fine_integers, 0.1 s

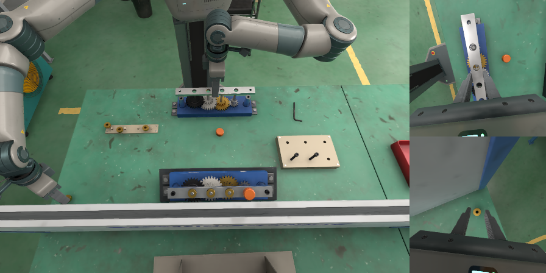R 736 -596 54, 16 -13 -98, -64 -77 0, 41. L 445 -4 125, 0 0 -100, 99 -17 0, 31. Base. Camera 933 -126 736, -44 7 -90, 18 98 -1
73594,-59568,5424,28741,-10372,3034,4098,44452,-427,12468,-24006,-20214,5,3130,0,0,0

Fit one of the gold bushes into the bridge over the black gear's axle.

73642,-59567,4846,28744,-10372,3034,4098,44464,-512,12384,-24005,-20214,-1,2137,0,9,-1
